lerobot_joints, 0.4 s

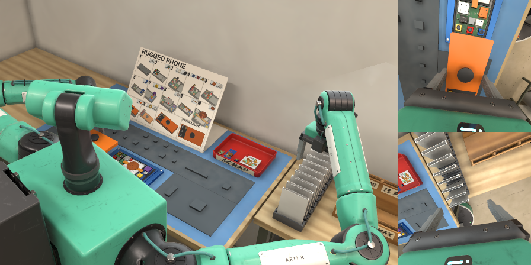R joints 89 37 -65 85 -93 115 -133, 648 -246 237, 0 0 -100, 0 -100 0, 110. L joints 78 99 -82 127 89 -86 -51, 366 492 64, 0 0 -100, -98 -18 0, 82. Torso joints 532. Base. Camera -246 -593 996, 59 54 -60, 70 -72 5
{"right_j1.pos": 89.4, "right_j2.pos": 37.2, "right_j3.pos": -64.6, "right_j4.pos": 84.7, "right_j5.pos": -93.1, "right_j6.pos": 114.8, "right_j7.pos": -133.3, "right_grip.pos": 100, "left_j1.pos": 78.0, "left_j2.pos": 98.9, "left_j3.pos": -81.6, "left_j4.pos": 127.2, "left_j5.pos": 89.1, "left_j6.pos": -86.2, "left_j7.pos": -51.4, "left_grip.pos": 75, "t1.pos": 531.9, "forward.pos": 0.0, "left.pos": 0.0, "turn_left.pos": 0.0}

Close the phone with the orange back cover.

{"right_j1.pos": 89.4, "right_j2.pos": 37.3, "right_j3.pos": -64.6, "right_j4.pos": 84.8, "right_j5.pos": -93.0, "right_j6.pos": 114.8, "right_j7.pos": -133.3, "right_grip.pos": 100, "left_j1.pos": 76.8, "left_j2.pos": 86.1, "left_j3.pos": -78.8, "left_j4.pos": 133.0, "left_j5.pos": 88.0, "left_j6.pos": -89.1, "left_j7.pos": -33.1, "left_grip.pos": 66, "t1.pos": 531.8, "forward.pos": 0.0, "left.pos": 0.0, "turn_left.pos": 0.0}
